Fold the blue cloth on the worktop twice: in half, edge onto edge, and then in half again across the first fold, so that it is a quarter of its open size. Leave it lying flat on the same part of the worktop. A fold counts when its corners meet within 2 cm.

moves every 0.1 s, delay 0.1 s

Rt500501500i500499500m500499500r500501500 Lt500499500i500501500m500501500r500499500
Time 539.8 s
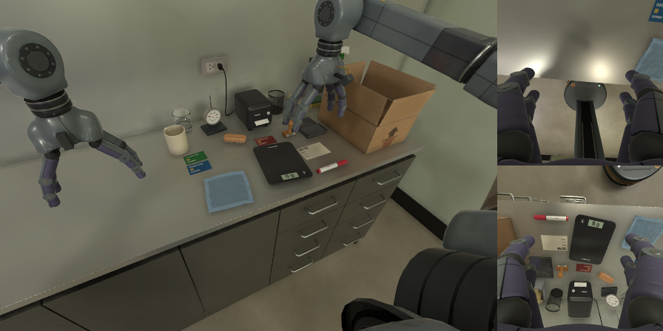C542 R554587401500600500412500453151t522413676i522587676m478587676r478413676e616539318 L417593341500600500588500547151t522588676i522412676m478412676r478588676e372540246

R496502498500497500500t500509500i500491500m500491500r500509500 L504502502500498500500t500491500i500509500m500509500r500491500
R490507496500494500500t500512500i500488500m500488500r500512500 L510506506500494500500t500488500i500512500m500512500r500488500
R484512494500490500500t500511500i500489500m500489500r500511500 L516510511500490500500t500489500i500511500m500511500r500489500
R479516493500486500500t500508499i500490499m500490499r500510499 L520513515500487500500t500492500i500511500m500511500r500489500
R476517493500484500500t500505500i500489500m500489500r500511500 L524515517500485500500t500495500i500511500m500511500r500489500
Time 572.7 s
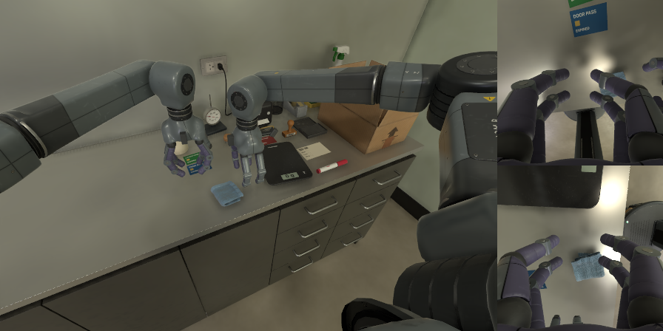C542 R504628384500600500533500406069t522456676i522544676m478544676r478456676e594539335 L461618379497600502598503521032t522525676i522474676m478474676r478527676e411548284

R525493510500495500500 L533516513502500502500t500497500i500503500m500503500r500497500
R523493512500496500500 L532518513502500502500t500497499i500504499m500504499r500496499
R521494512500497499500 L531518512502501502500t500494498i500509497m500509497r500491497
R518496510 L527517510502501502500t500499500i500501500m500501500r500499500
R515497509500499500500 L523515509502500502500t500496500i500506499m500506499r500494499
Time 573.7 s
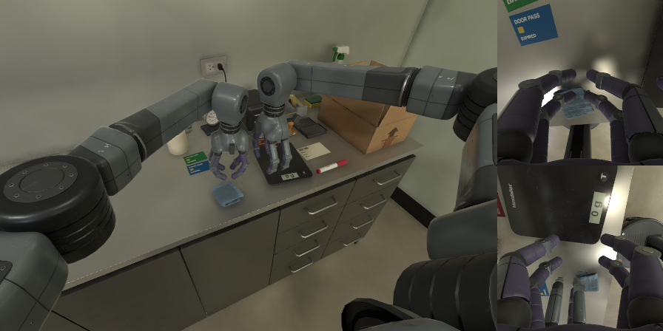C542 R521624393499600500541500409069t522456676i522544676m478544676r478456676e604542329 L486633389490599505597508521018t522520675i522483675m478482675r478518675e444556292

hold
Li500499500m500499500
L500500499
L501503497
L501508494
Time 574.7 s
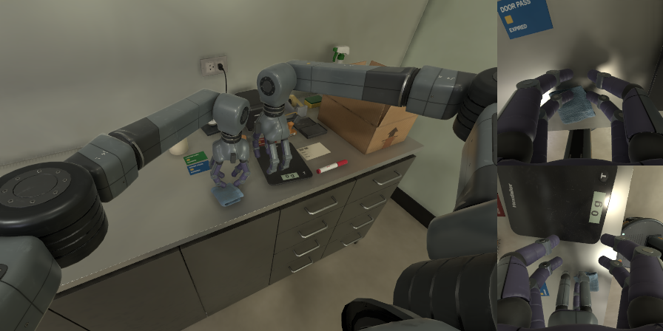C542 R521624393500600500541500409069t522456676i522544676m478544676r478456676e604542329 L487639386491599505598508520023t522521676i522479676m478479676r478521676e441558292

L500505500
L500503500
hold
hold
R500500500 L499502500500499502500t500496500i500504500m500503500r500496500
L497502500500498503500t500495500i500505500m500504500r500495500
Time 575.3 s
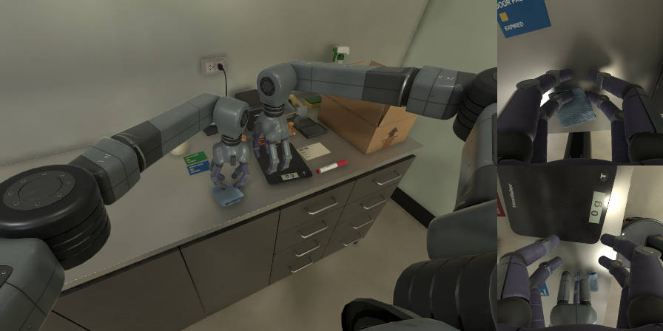C542 R521624394500600500541500409069t522456676i522544676m478544676r478456676e604542329 L487641386491599505598508520023t522521676i522479676m478479676r478521676e442559292

L497502500500497504500t500495500i500505500m500504500r500495500
L496502500500497504500t500496500i500504500m500504500r500496500
L497502500499498503500t500499500i500502499m500500501r500499500
Lt500496498i500507497m500505498r500494498
Lt500499500i500501500m500502500r500499500
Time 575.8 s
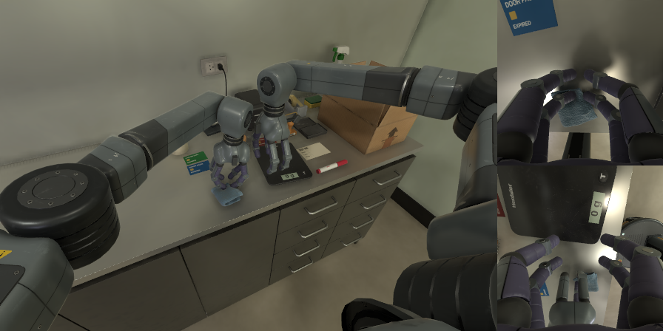C542 R521624393500600500541500409069t522456676i522544676m478544676r478456676e604542329 L485641386485599503596514525011t522515676i522485676m478484675r478515675e446559292

L499501499501500501500t500497499i500504499m500504499r500496499
L499501499t500494498i500508497m500509497r500491497
Lt500491496i500514494m500515494r500486494
Lt500503501i500496502m500500501r500502501
Lm500499502r500504502
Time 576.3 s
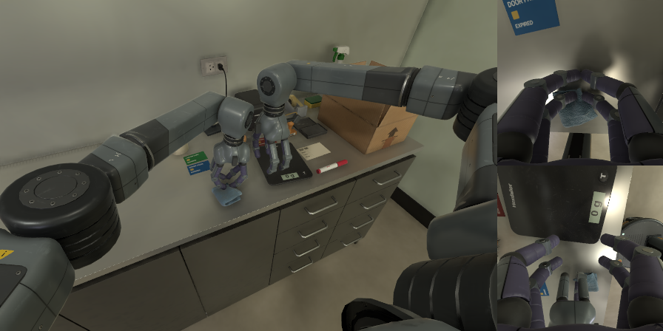C542 R521624393500600500541500409069t522456676i522544676m478544676r478456676e604542329 L485641386483599503596515525000t522509673i522493673m478487674r478511674e446559292

Lt500505502
Lm500499502r500503502
L500499501t500504501i500496501m500496502r500506502
L500495501500499499500i500496500m500495501r500507502
L499490503500498498500i500497500
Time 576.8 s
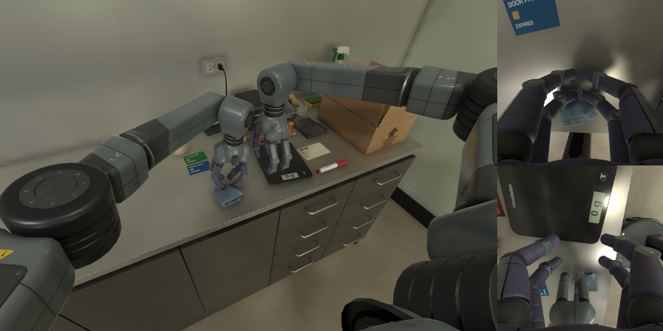C542 R521624393500600500541500409069t522456676i522544676m478544676r478456676e604542329 L485641386483599503596515525010t522515676i522486676m478485676r478515676e446559292

L498485506499497496500m500497500r500502500
L498484509499496494500m500500499r500499499
L498486512500494492500m500501499r500497499
L497489512500493492500
L496493509500494493500m500501500e505505500
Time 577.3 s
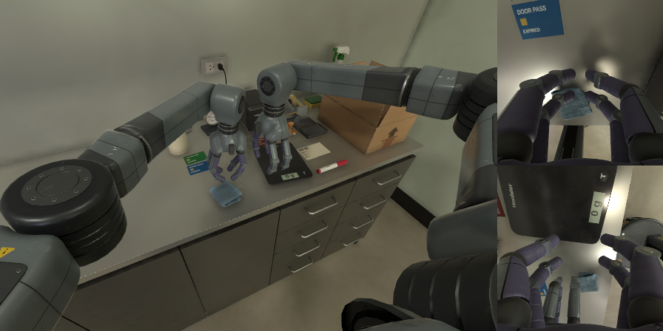C542 R521624393500600500541500409069t522456676i522544676m478544676r478456676e604542329 L485634390492600501595507531015t522517676i522483676m478482676r478519676e448558292

L498496505500496495500e501507499
hold
hold
L500500500
hold
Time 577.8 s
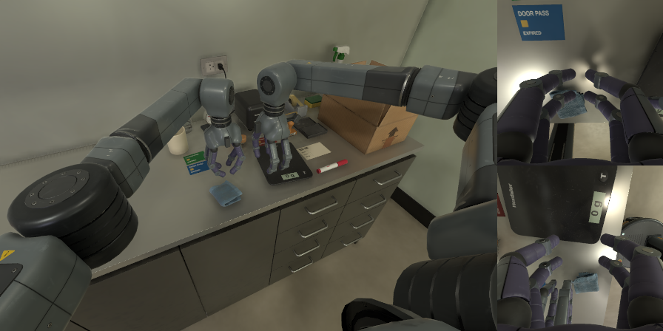C542 R521623393500600500541500409069t522456676i522544676m478544676r478456676e604542329 L484631393500600500593500538015t522517676i522483676m478483676r478517676e450559292

hold
hold
R496501497499500499500t500503500i500497500m500497500r500504500e496494502 L493496498500494500500t500503500i500497500m500497500r500503500
R493502494499501498500t500512500i500488500m500488500r500512500e492494505 L485493495499488500500t500511500i500489500m500489500r500511500
R489503493499501498500t500512500i500488500r500513500 L478491492500484499500t500519500i500481500m500481500r500519500
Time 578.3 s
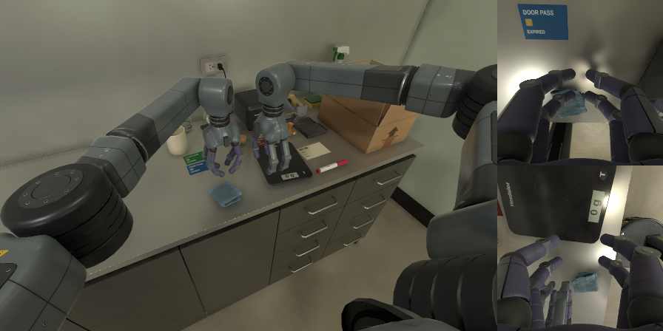C542 R520624393501600499540499409067t522457676i522543676m478543676r478458676e603541329 L482630392499600500590500543018t522519676i522482676m478482676r478518676e448559292

R487505491498501497500t500512500i500488500m500488500r500513500 L476490490500481499500t500523500i500476500m500475500r500525500
R485505490497502497500t500512500i500487500m500488500r500513500 L475490490499480500500
R484507489497502497500t500511500i500488500m500488500r500511500 L477490491499481500500
R485509488497502497500t500503499i500495499m500495499r500506498 L477491492500481500500
R484510488497502497500t500503500i500497500m500497500r500504500 L477491493500481500500i500498500m500499500r500501500
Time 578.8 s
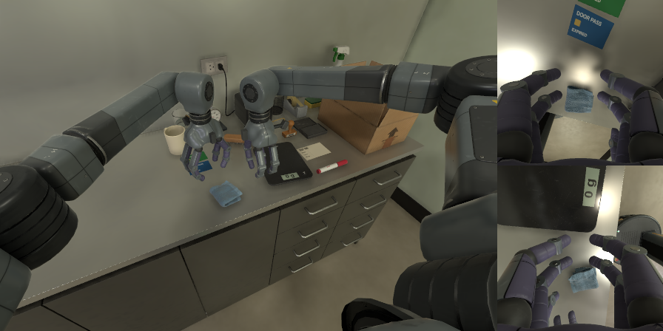C542 R513628387506600494537493408028t522477676i522524676m478524676r478477677e597540334 L469626387500600500569500572068t522544676i522457676m478456676r478544676e429558290

R484509489497502497500t500503499i500496499m500497499r500504499 L477491494499481500500
R486509490497502497500t500508498i500490497m500491497r500509497 L477491495499481500500
R489508492498502498500t500501500i500498500m500499500r500502500 L477492496500481500500
R492508493498502499500t500503500i500495499m500495499r500506499 L478493496500482500500
R493506494499501499500t500497502i500503502m500502502r500496502 L481494497500484500500
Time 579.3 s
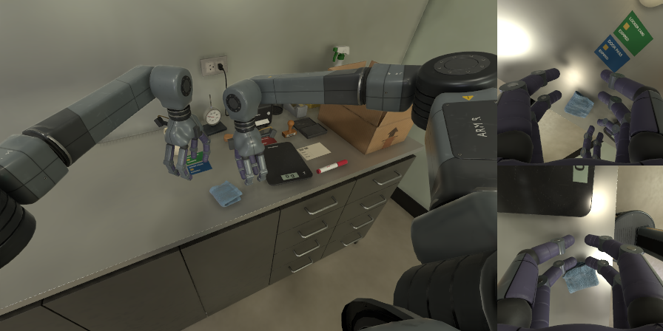C542 R506632382511599489533486407017t522481675i522518675m478519675r478483675e588540338 L457621385500600500539500592069t522544676i522456676m478456676r478544676e418557287

R494504496499500499500t500498501 L486495498499488500500
R497502498r500495501 L492497499499493500500
hold
Ri500501500
hold
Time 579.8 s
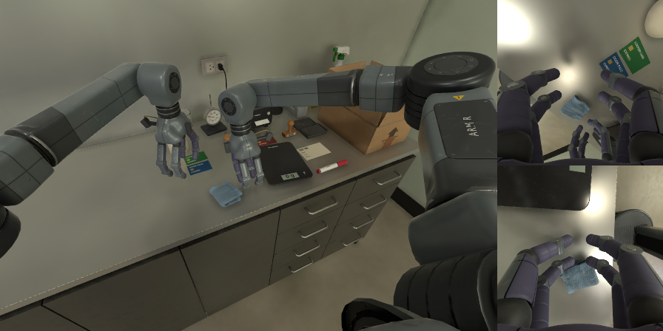C542 R504634380512599488533484407021t522479676i522520676m478520676r478480676e586541340 L451619384500600500524500597069t522544676i522456676m478456676r478544676e414556285

R499500499500501500500
R494501498e496497501
R489502497500501500500e491497503
R486505497500502500500e489499504
R486508497
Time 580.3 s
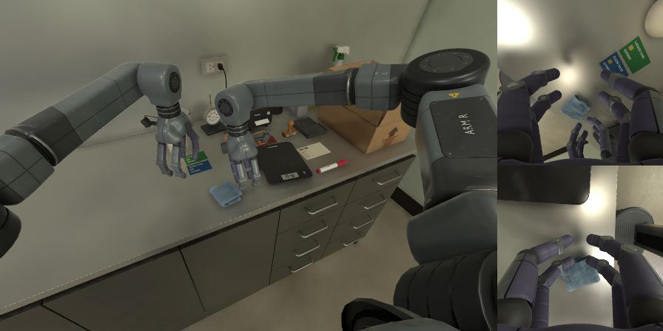C542 R501635380512599487531484406022t522479676i522520676m478520676r478480676e584540340 L451619384500600500524500597069t522544676i522456676m478456676r478544676e414556285

R492511498
R497512499
R500510500
R501507500
hold
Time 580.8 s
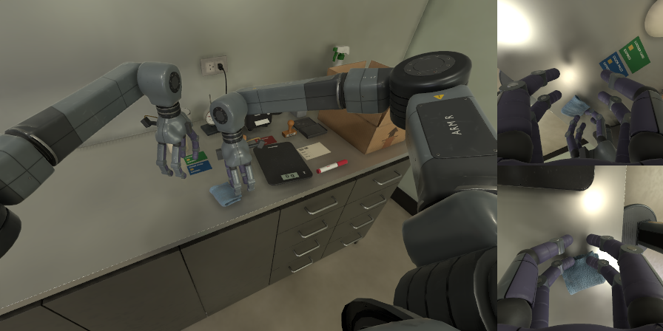C542 R498640379511598487530484406022t522479676i522520676m478520676r478480676e580541342 L452619384500600500524500597069t522544676i522456676m478456676r478544676e414556285

Rm500501500
hold
hold
R501502499501498500500t500492500i500508500m500510500r500490500
R502502497501496500500t500491500i500509500m500513500r500487500
R503502497501495500500i500508500m500514501r500487501
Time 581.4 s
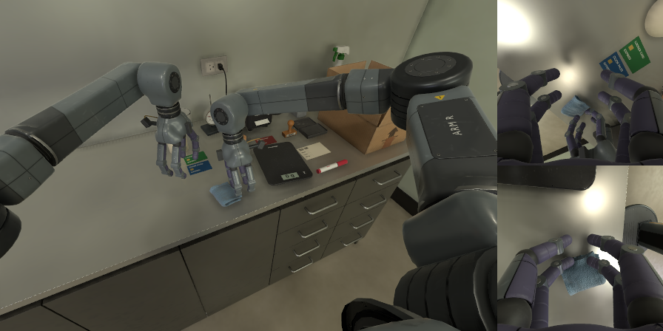C542 R498640379511599488532485406029t522475676i522524676m478522675r478477675e580542342 L452619384500600500524500597069t522544676i522456676m478456676r478544676e414556285

R503502497502494500500m500512502r500489501
R503501497502495500500m500509501r500491501
R502501498501496500500m500507501r500492501
R501502499m500505501
hold
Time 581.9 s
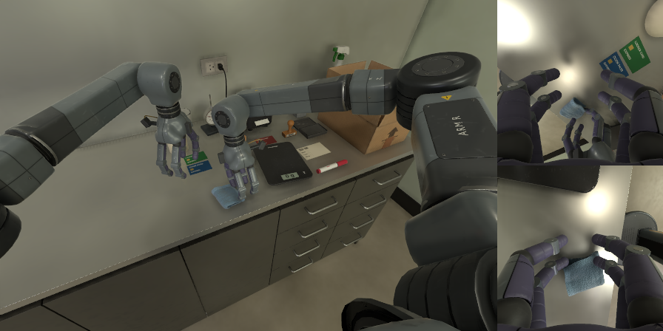C542 R499640378511599491540487409040t522470676i522529676m478534675r478468675e582541341 L451619384500600500524500597069t522544676i522456676m478456676r478544676e414556285

R501502500500499499500m500501501r500496502
Rm500500501
Rm500499501r500497502
R501501499m500498501
R501498500m500498501
R501494501500500500500m500498501r500498502
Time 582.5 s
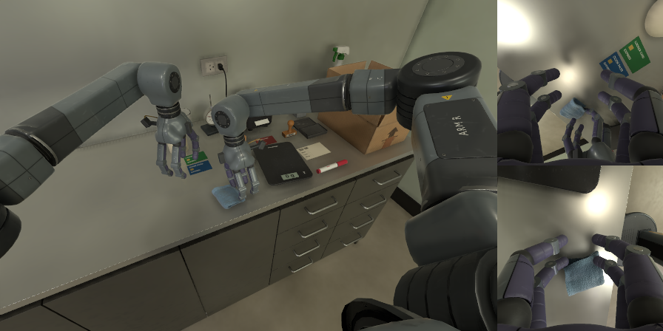C542 R499640378511599491541487410040t522470676i522529676m478533676r478468676e583541341 L452619384500600500524500597069t522544676i522456676m478456676r478544676e414556285

R500488502501499501500m500498500r500500501
R498484502502498503500r500503500
R496484504504497505500m500498499r500504499
R494486505505496506500
R493489506504496506500r500502499
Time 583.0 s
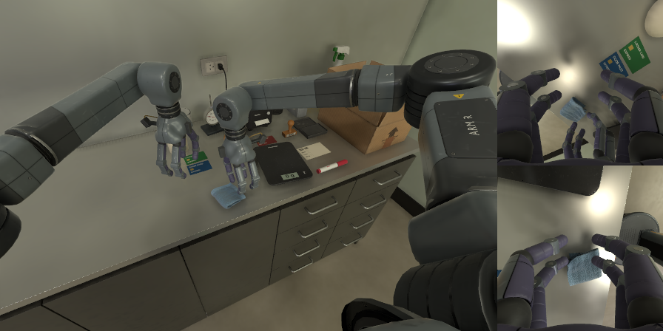C542 R498634379507600495544492410040t522470676i522529676m478531677r478468677e586540339 L451619384500600500524500597069t522544676i522456676m478456676r478544676e414556285

R493494505503496505500
R496498502502498503500
R499499500
hold
hold
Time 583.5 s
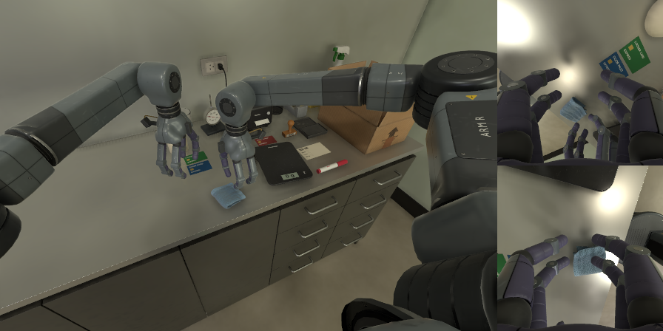C542 R495631381500600500548500413040t522470676i522529676m478530676r478470676e589540338 L452619384500600500524500597069t522544676i522456676m478456676r478544676e414556285

R508498502t500496500i500504500m500504500r500497500 L507502500500506501500t500495500i500504500m500504500r500496500
R516495505t500488500i500512500m500512500r500488500 L515505500499512501500t500487500i500512500m500512500r500488500
R524492507t500486500i500515500m500514500r500486500e517499491 L522506500499515502500i500512500m500512500r500488500
R529490509i500511500e519497489 L523507500499516503500t500487500i500512500m500512500r500488500
R531489512e519501489 L523507500499517503500t500487500i500513500m500513500r500487500
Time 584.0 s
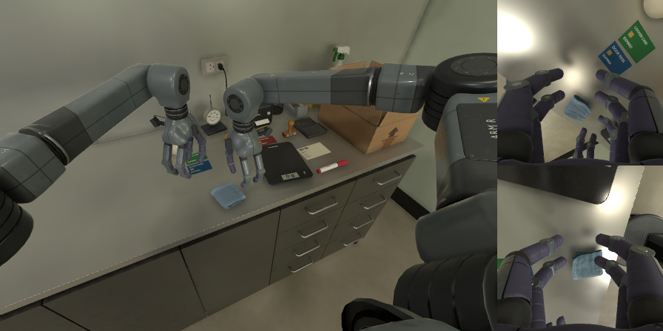C542 R502629383500600500548500412059t522460676i522539676m478539676r478461676e594540336 L457621384498600499538502592050t522533676i522464676m478464676r478536676e418556287

R531490514e519504489 L523507499500517502500t500494500i500513500m500513500r500487500
R529492515e516503490 L523508499500517502500t500494500i500506500m500506500r500494500
R525494515 L523508500500517503500t500498499
R519496513 L523508500500517503500t500494498i500505498m500505498r500495498
R513497511 L523509500500517502500t500498500i500503500m500503500r500497500
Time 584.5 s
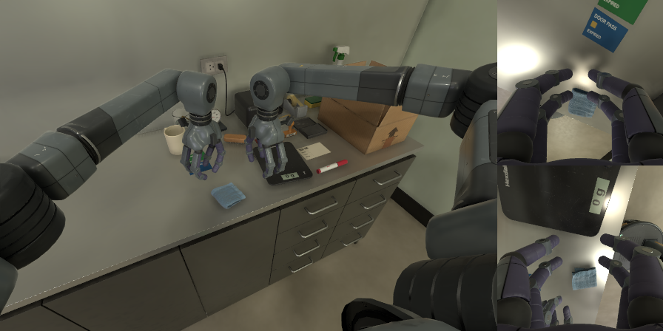C542 R518624390500600500549500413069t522456676i522544676m478544676r478456676e603541330 L470625384492600499566506575025t522521676i522477676m478477676r478523676e427557290

R506499505 L522511500500517501500t500496499i500506498m500506498r500494498
L522512500500517501500t500493498i500510497m500510497r500489497
L520513499500515500500t500501500i500499500m500499500r500501500
L517515499501512500500
L509519500501508500500t500505502i500494502m500494502r500506502
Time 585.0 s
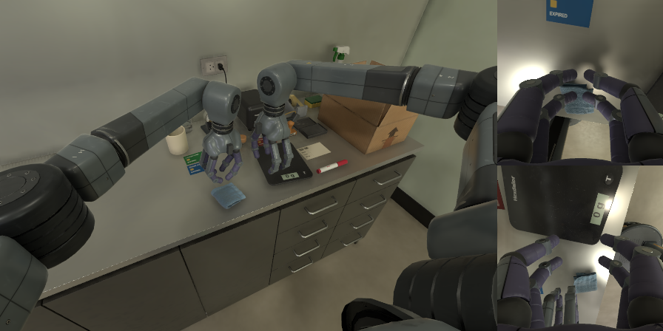C542 R521624393500600500548500412069t522456676i522544676m478544676r478456676e604541329 L482631384490599502586508551010t522515674i522486674m478486674r478514674e436559291

L503521500
L500518500
L500512500
hold
hold
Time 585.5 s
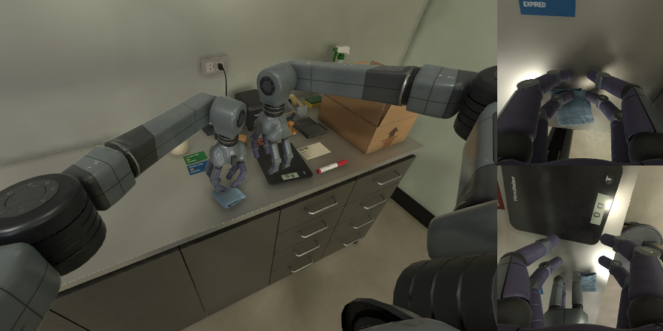C542 R521624393500600500548500413069t522456676i522544676m478544676r478456676e604541329 L484641384490599503589508544020t522520676i522480676m478480675r478519676e438563291

L500502500
R500500501 Lm500499501
Lt500495500i500503501m500502501r500497501
L498502499499498502500i500504501m500503501r500496501
L496502499498495503500t500495500i500505500m500504500r500496500
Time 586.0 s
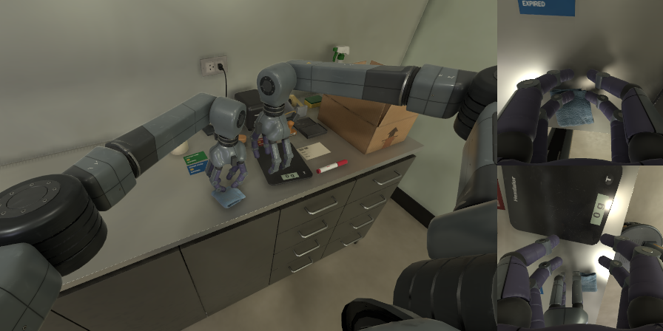C542 R521624394500600500548500412069t522456676i522544676m478544676r478456676e604541329 L484641384490599503589508544019t522519676i522480676m478481675r478519676e438563291

L497502499498495504500t500499499i500502499m500501500r500499499
L497502499499496504500t500496499i500507498m500505499r500494498
L498501499500497502500t500499500i500502500m500502501r500499501
L498501499t500497499i500504499m500503499r500496499
Lt500502501i500498501m500501501r500500501
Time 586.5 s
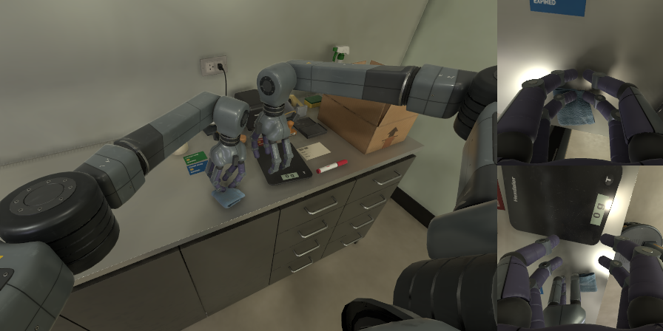C542 R521624393500600500548500412069t522456676i522544676m478544676r478456676e604541329 L483641384485599499585514550006t522512675i522488675m478485675r478514675e442562292

hold
Lt500502501
L499500500t500506500i500494500m500495501r500506501
L499497500t500509500i500491500m500490500r500511500
L499492500m500488500r500512500
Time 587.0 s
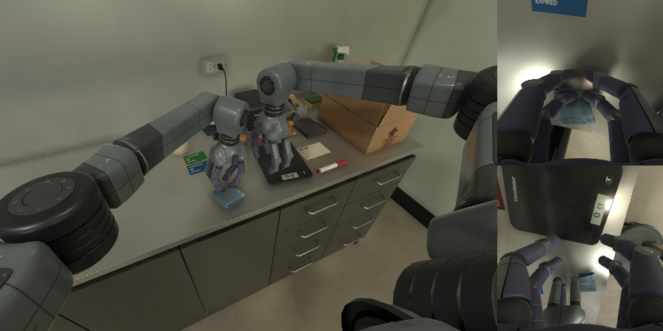C542 R521623393500600500548500412069t522456676i522544676m478544676r478456676e604541329 L483640384485599499585514551014t522517676i522484676m478485676r478516676e442562292

L499487501500500498500t500504500m500490500r500510500
L499484501500500496500m500496500r500502500
L498484502500500493500m500501500r500498500
L498485503501500492500m500503500
L497489503501500492500
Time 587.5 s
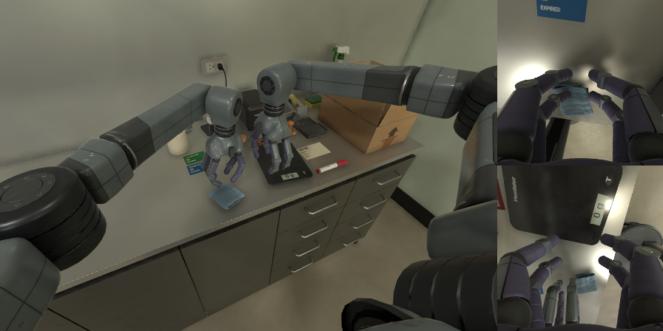C542 R521623393500600500548500412069t522456676i522544676m478544676r478456676e604541329 L482633384492600499586507551026t522523676i522477676m478475676r478524676e439560292

L498493502500500493500r500499500
L499497500m500501500
hold
hold
hold
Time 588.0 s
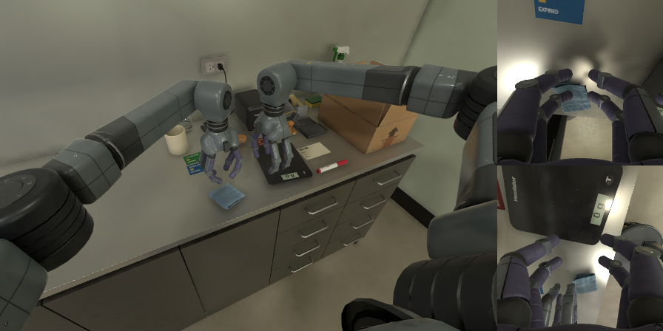C542 R521624393500600500548500412069t522456676i522544676m478544676r478456676e604541329 L482631385500600500586500551026t522523676i522477676m478477676r478523676e434560291

L497503500501504501500
L495507499502507503500
L495511498503507504500
L496514498503508503500
L496514499502506502500
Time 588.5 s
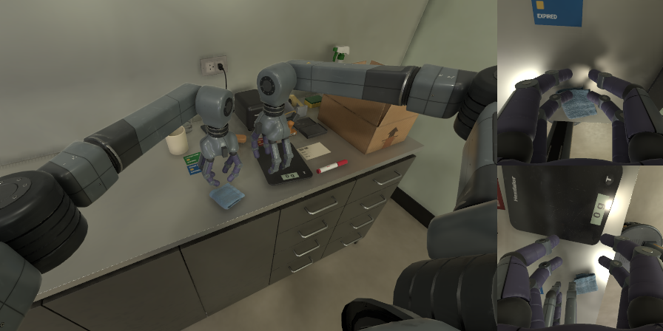C542 R521624393500600500548500412069t522456676i522544676m478544676r478456676e604541329 L480634385496600503591502542026t522523676i522477676m478477676r478523676e432561290

L497513500501503501500
L499510500
L500507499
L500504499
hold
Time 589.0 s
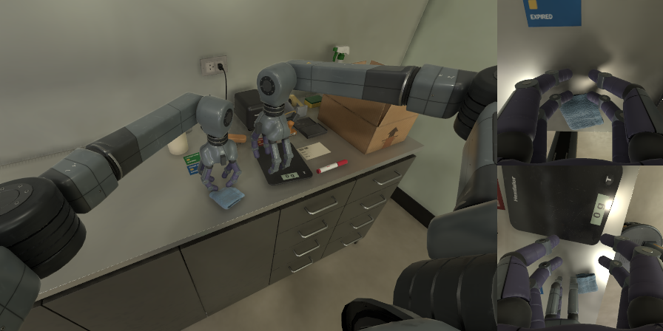C542 R521624393500600500548500412069t522456676i522544676m478544676r478456676e604541329 L479640385495600505592503538026t522523676i522477676m478477676r478523676e431563290

hold
hold
L500492500t500508500i500492500m500492500r500508500
L500483500t500517500i500483500m500483500r500516500
L499476498500498500500t500520500i500479500m500479500r500521500
L499473497500495499500
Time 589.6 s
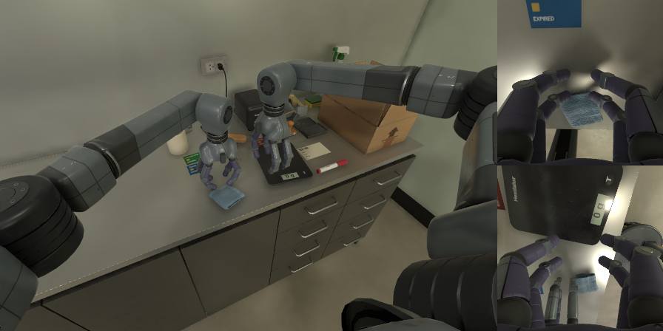C542 R521624393500600500548500412069t522456676i522544676m478544676r478456676e604541329 L479637385495600505592503538041t522530676i522471676m478471676r478529676e430562290

L498469496499491498500
L496468494498487498500i500497500r500503500
L496470493498486498500t500501500
L497476492498486497500
L497482493498487497500
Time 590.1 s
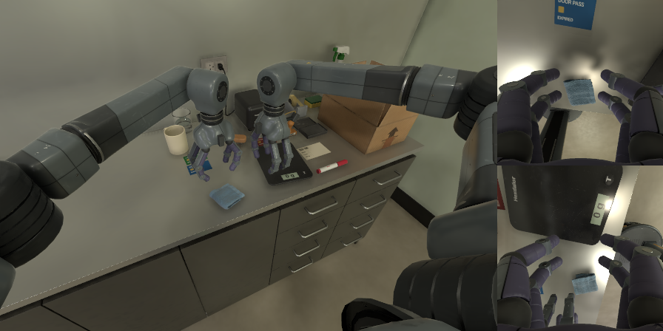C542 R521624393500600500548500412069t522456676i522544676m478544676r478456676e604541329 L478621382497600503584501555069t522544676i522456676m478456676r478544676e426555289

L498488495498490498500
L498494497499494499500
hold
hold
hold
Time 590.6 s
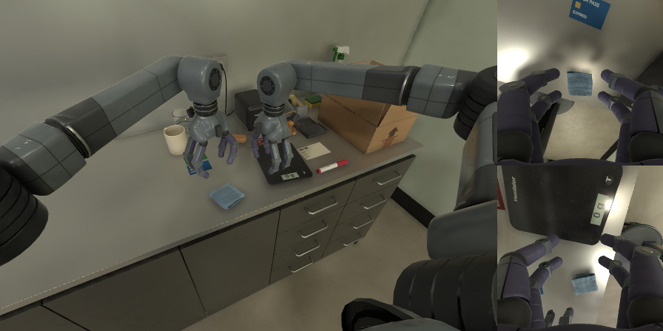C542 R521624393500600500548500412069t522456676i522544676m478544676r478456676e604541329 L477615380500600500574500567070t522544676i522456676m478456676r478544676e422553288

hold
hold
hold
hold
hold
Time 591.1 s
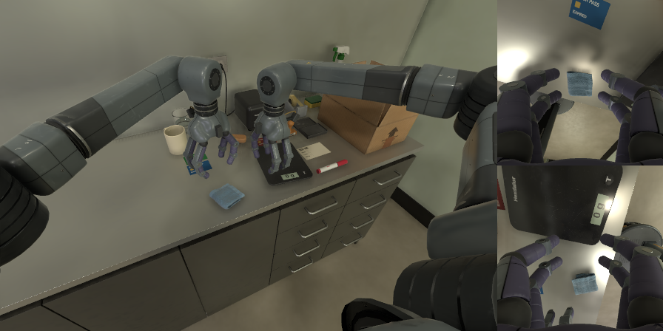C542 R521624393500600500548500412069t522456676i522544676m478544676r478456676e604541329 L477615380500600500574500567070t522544676i522456676m478456676r478544676e423553288

hold
hold
hold
hold
hold
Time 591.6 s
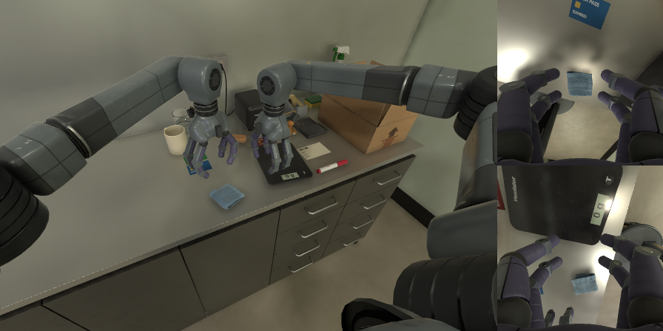C542 R521624393500600500548500412069t522456676i522544676m478544676r478456676e604541329 L477615380500600500574500567070t522544676i522456676m478456676r478544676e423553288

done
